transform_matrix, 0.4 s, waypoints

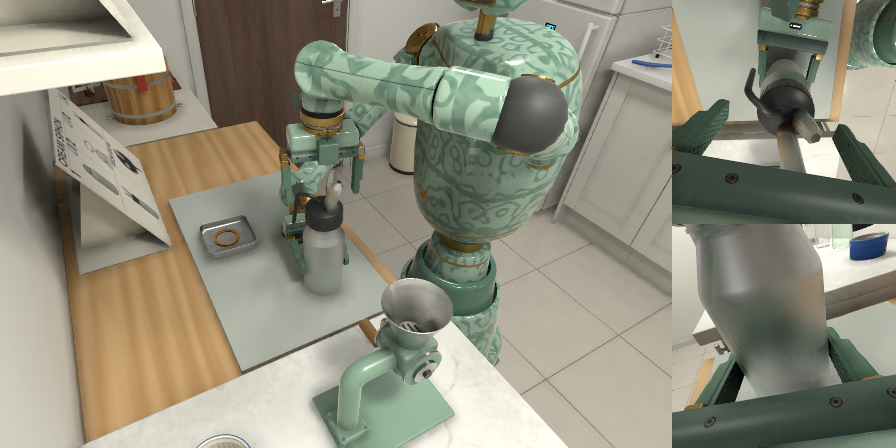R 473 224 73, -5 98 -18, 100 5 0, 78. L 476 218 245, 0 0 -100, -100 2 0, 110. Base. Camera 632 846 694, -22 -74 -63, -97 26 3
right matrix: -0.009 0.999 -0.054 0.473 0.181 0.054 0.982 0.224 0.983 -0.001 -0.181 0.073; gripper: 0.078
left matrix: -0.019 -1.000 -0.003 0.476 -1.000 0.019 0.003 0.218 -0.003 0.003 -1.000 0.245; gripper: 0.110
base: 0.000 0.000 0.000

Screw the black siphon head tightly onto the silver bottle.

right matrix: 0.000 0.999 -0.054 0.472 0.180 0.053 0.982 0.224 0.984 -0.010 -0.180 0.073; gripper: 0.068
left matrix: 0.706 -0.709 -0.001 0.476 -0.709 -0.706 0.008 0.217 -0.006 -0.005 -1.000 0.240
